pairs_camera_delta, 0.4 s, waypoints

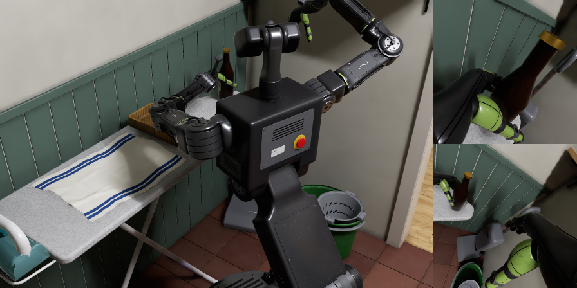R 314 -418 1993, 0 84 55, -58 -45 68, 96, tips 15 -12 123, 21 106 124, 4 106 125, -13 107 122, -28 104 102. L 44 -264 2178, 70 14 70, 58 44 -68, 94, tips 15 8 124, 21 -101 125, 4 -101 125, -12 -102 122, -28 -101 104. Base. Camera 1947, 0 -83 -55

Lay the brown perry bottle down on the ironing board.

R: position x=+0 y=+0 z=+0 rotation rx=-0.1 ry=+0.0 rz=+0.0 | L: position x=+0 y=+0 z=+0 grip=-17 thumb thumb_x=+0 thumb_y=-8 thumb_z=+0 index index_x=+0 index_y=+10 index_z=+0 middle middle_x=+0 middle_y=+9 middle_z=+0 ring ring_x=+0 ring_y=+9 ring_z=+0 little little_x=+0 little_y=+5 little_z=+3 | base forward=+0 left=+0 turn_left=+0.0
